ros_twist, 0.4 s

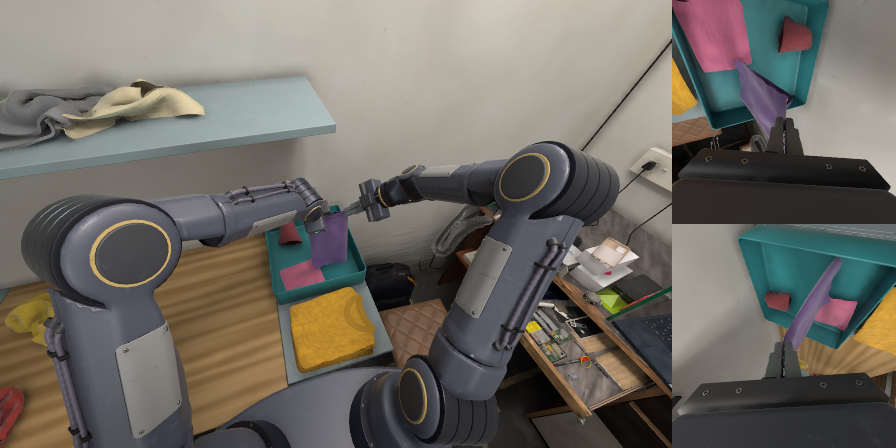R 554 -210 1051, 42 62 -66, -84 0 -54, 2. L 549 -112 1056, 52 -23 -82, 84 1 54, 2. Base. Camera 50 -24 1573, 65 -19 -73, -28 -96 0

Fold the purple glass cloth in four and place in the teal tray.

right_twist: {linear: {x: 0.124, y: -0.003, z: -0.052}, angular: {x: -0.03, y: -0.01, z: -0.03}}
right_gripper: {position: 0.000}
left_twist: {linear: {x: 0.124, y: -0.003, z: -0.051}, angular: {x: 0.00, y: 0.00, z: 0.00}}
left_gripper: {position: 0.000}
cmd_vel: {linear: {x: 0.000, y: 0.000}, angular: {z: 0.000}}
